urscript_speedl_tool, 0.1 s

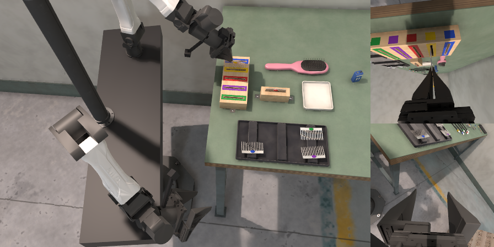R -40 1024 323, 76 61 22, 54 -40 -74, 75. L 75 985 829, 76 64 -11, 13 1 99, 1. Camera 1085, -7 86 50, 100 9 0

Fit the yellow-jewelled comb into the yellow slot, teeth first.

speedl(in_tool([0.000, 0.000, 0.000, 0.00, 0.00, 0.00]), a=5) # right
rq_move(0) # right
speedl(in_tool([-0.007, 0.008, -0.009, -0.02, -0.24, -0.04]), a=5) # left
rq_move(255) # left
